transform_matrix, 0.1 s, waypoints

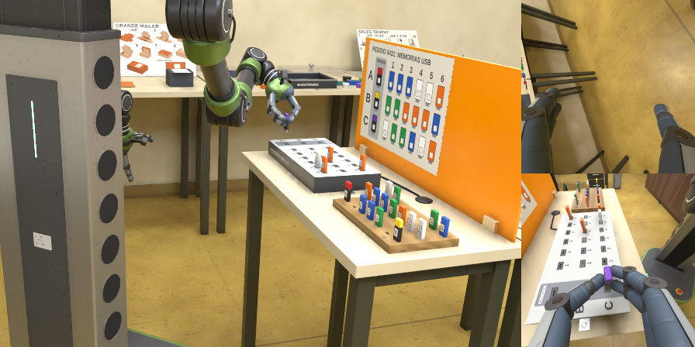R 579 -254 879, -64 -45 -62, -61 79 6, 5, tips 0 -12 145, 12 10 147, -12 10 147. L 509 221 699, 72 0 -69, -69 0 -72, 126, tips 0 75 145, 12 -74 147, -12 -74 147. Base. Camera -1029 -807 1263, 89 34 -31, 38 -93 5
right matrix: -0.465 -0.609 -0.642 0.579 -0.414 0.791 -0.451 -0.254 0.783 0.056 -0.620 0.879; gripper: 0.005; thumb: 0.000 -0.012 0.145; index: 0.012 0.010 0.147; middle: -0.012 0.010 0.147
left matrix: 0.000 -0.693 0.721 0.509 -1.000 -0.001 -0.001 0.221 0.002 -0.721 -0.693 0.699; gripper: 0.126; thumb: 0.000 0.075 0.145; index: 0.012 -0.074 0.147; middle: -0.012 -0.074 0.147
base: 0.000 0.000 0.000

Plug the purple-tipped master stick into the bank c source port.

right matrix: -0.475 -0.586 -0.656 0.578 -0.410 0.807 -0.424 -0.254 0.778 0.068 -0.624 0.863; gripper: 0.000; thumb: 0.000 -0.005 0.142; index: 0.012 0.004 0.144; middle: -0.012 0.003 0.144
left matrix: 0.000 -0.701 0.713 0.509 -1.000 0.002 0.002 0.221 -0.003 -0.713 -0.701 0.699
